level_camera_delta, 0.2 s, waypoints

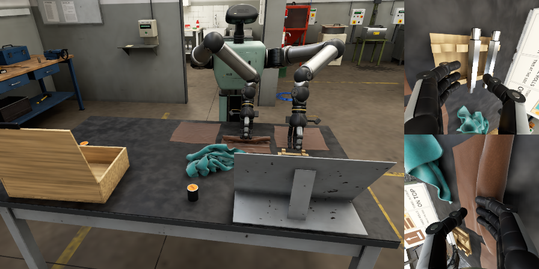R 208 617 1162, -11 76 -64, 15 65 75, 16, tips 0 -18 145, 23 16 147, 0 16 147, -23 17 147. L 405 587 991, -8 89 -44, -14 -45 -88, 42, tips 0 31 145, 23 -29 147, 0 -29 147, -23 -29 146. Base. Camera 666, -1 46 89, 100 3 0

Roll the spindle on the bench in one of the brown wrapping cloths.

R497506490499500500504t500500500i500506501m500504501r500503501 L500500499500500500499t500500500i500500500m500500500r500500500 B500500500
